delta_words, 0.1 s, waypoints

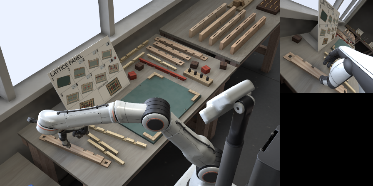R -311 1258 1086, 0 100 2, 43 -2 90, 46, tips 21 32 177, 34 100 178, 9 100 178, -14 57 94, -30 56 85. Base. Camera 1318, 0 67 74, 100 0 0

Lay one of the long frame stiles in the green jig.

R left 5 down 9 near 2 tipaway 0 close 1t500500500i500499500m500499500r500500500l500500500 B500500500
